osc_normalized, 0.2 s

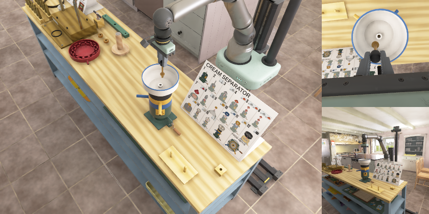R 610 -16 1233, 0 0 -100, 0 -100 0, 20. Base. Camera 1159 660 2049, -38 -47 -80, -78 62 0

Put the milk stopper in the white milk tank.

[0.001, -0.067, -0.203, 0.000, 0.000, 0.000, 0.99, 0.000, 0.000, 0.000]
